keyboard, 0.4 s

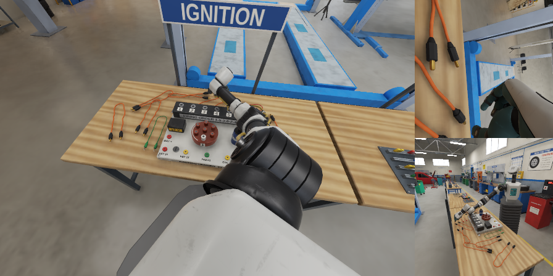R 135 568 771, 51 82 27, -47 0 88, 16, tips 15 25 125, 16 68 125, 6 43 75, -10 40 66, -22 39 59. Base. Head -52 55. Camera 640, 2 83 55, 100 -3 0

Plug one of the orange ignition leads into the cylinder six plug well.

> d1 f13 w1 x1
